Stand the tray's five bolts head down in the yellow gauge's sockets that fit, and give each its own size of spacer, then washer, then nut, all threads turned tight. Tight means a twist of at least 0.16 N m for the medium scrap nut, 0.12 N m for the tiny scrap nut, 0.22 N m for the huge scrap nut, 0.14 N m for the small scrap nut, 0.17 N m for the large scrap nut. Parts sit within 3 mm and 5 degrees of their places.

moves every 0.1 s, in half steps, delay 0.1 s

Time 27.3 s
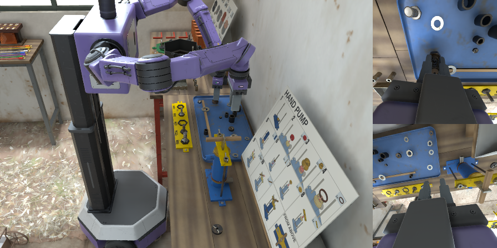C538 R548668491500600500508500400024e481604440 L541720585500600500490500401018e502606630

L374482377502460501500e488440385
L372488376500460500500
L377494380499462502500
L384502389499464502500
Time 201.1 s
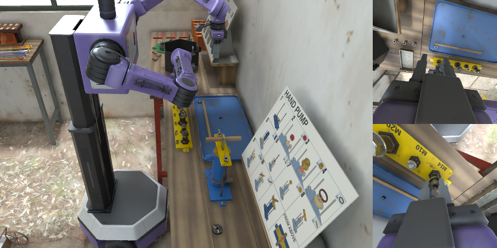C538 R498718580500600500427500568021e501655496 L538668598500600500509500400036e485606663

R500500500500640500500
R500500500500640500500e506486502
R500500500500640500500
R500500500500640500500e504486501
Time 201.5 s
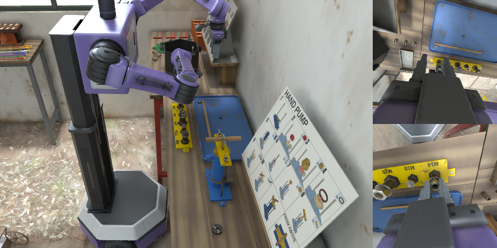C538 R498718580500600500498500600021e502652497 L538668598500600500508500400036e485606663

R500500500500640500500
R500500500500640500500e505484504
R500500500500640500500
R500500500500640500500e505482504
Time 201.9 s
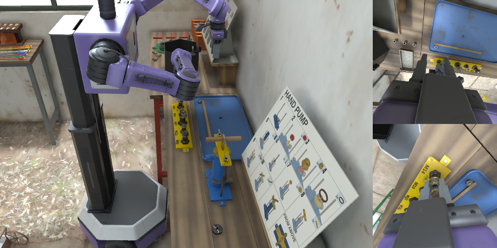C538 R498718580500600500571500570021e503648497 L538668598500600500509500400036e485606663

R500500500500640500500
R500500500500640500500e505480504
R500500500500640500500e505480507
R500500500500640500500
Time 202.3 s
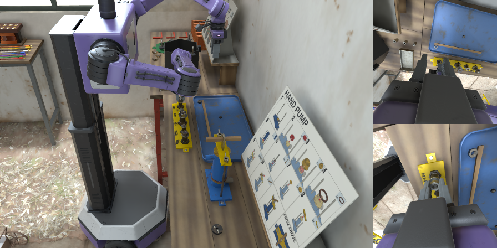C538 R498718580500600500600500498021e504645498 L538668598500600500509500400036e485606663

R500500500500640500500e505478507
R500500500500640500500
R500500500500640500500e503478505
R500500500500638500500
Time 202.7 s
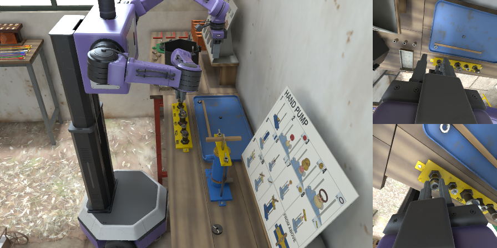C538 R498718580500600500567500426021e505641499 L538668598500600500509500400036e485606663

R500500500500640500500e502476510
R500500500500640500500e502476510
R500500500500616500500
R500500500500572500500
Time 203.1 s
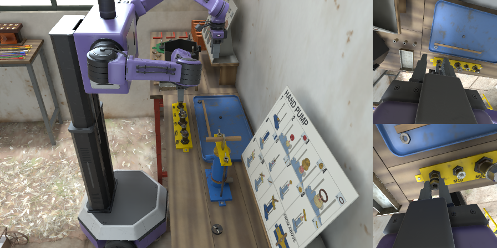C538 R498718580500600500494500400021e505636501 L538668598500600500509500400036e485606663

hold
R500500500500510500500
hold
hold
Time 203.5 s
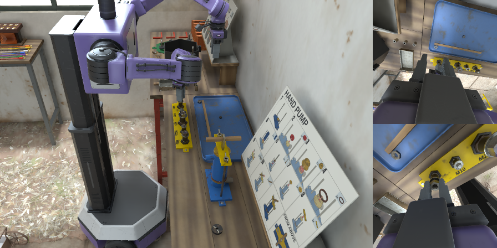C538 R498718580500600500463500407021e505634502 L538668598500600500508500400036e485606663

R500500500500500500510
hold
R498498499500492500500
R498498499500452500500e500512494
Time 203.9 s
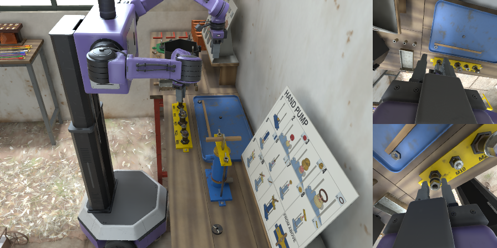C538 R498718580500600500462500407031e505634502 L538668598500600500509500400036e485606663

R500498500500404500500e498524493
R500500500500368500500
R500500500502354501500e496532489
R500502500500350500500e496530489
